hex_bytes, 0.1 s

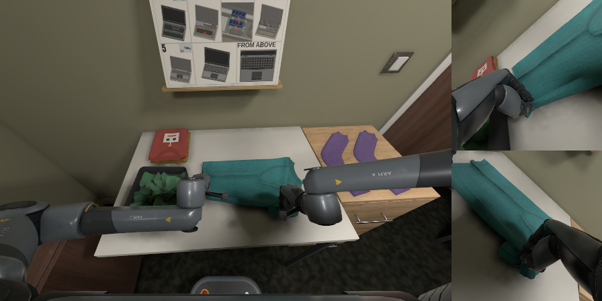R 212 599 255, 1 100 -7, -7 7 100, 0, tips 16 37 121, 23 44 123, 6 48 124, -13 47 121. L -78 607 307, 1 100 -6, 5 -6 -100, 0, tips 16 -36 124, 24 -51 125, 6 -50 125, -13 -48 121. Base. Head 0 49. Camera 641, 0 75 66, 100 0 0

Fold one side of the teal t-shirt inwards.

7FB8227AD827800801FFF8008008008008008008008008008008008008077F57E57F57FF800FFF800800800800800800800800800800800800800800800800800
